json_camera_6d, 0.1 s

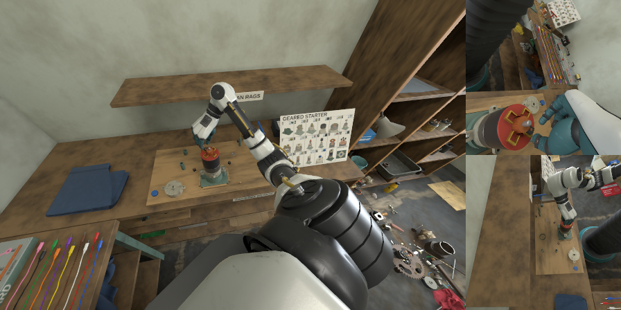R -120 -46 664, -19 53 83, -60 61 -52, 8, tips 15 31 124, 16 63 126, 6 45 71, -10 40 65, -22 40 58. Base. Head -44 49. Camera 724, 0 -66 -75
{"arm": {"position": [-0.120, -0.046, 0.664], "rotation": [0.778, 0.597, -0.198, -0.598, 0.607, -0.524], "gripper": 0.008, "thumb": [0.015, 0.031, 0.124], "index": [0.016, 0.063, 0.126], "middle": [0.006, 0.045, 0.071], "ring": [-0.010, 0.040, 0.065], "little": [-0.022, 0.040, 0.058]}, "base": [0.000, 0.000, 0.000], "head": [-0.768, 0.847]}

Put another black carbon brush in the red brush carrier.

{"arm": {"position": [-0.120, -0.050, 0.658], "rotation": [0.778, 0.596, -0.198, -0.598, 0.606, -0.524], "gripper": 0.008, "thumb": [0.015, 0.031, 0.124], "index": [0.015, 0.063, 0.126], "middle": [0.006, 0.045, 0.072], "ring": [-0.010, 0.040, 0.066], "little": [-0.022, 0.040, 0.058]}, "base": [0.000, 0.000, 0.000], "head": [-0.766, 0.847]}
